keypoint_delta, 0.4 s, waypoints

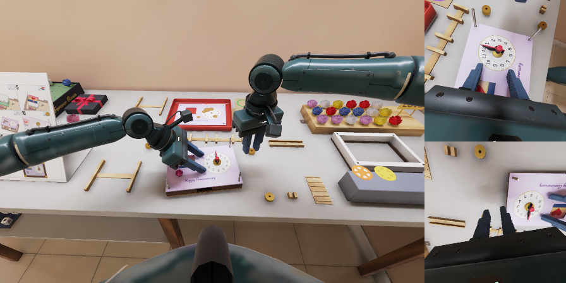R 108 361 352, 0 100 1, -94 0 -35, 21. L -35 414 346, 65 76 8, 12 0 -99, 50. Base. Head 0 44. Camera 458, 0 69 72, 100 0 0

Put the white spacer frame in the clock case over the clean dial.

R605501501499500512503500487 L501512500495503503497504494 B500500500
